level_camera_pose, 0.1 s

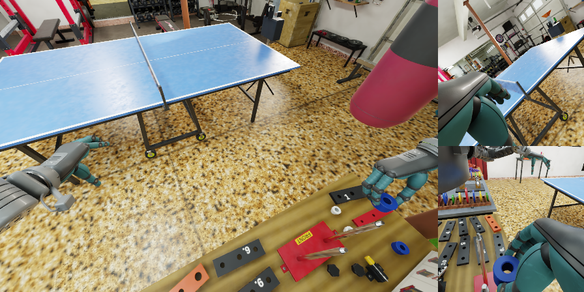R 425 409 149, -7 87 -48, -99 0 14, 38, tips 15 20 124, 24 73 125, 6 73 125, -10 42 56. L -348 403 257, 0 92 39, 2 39 -92, 96, tips 15 12 123, 21 -106 124, 4 -106 125, -13 -107 122. Base. Head -1 52. Camera 770, 0 78 62, 100 0 0
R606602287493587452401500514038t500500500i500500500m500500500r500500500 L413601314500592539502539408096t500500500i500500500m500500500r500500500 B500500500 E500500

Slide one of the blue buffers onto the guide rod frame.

R608602279496587450400500508023t501517496i499490498m500493498r500499501
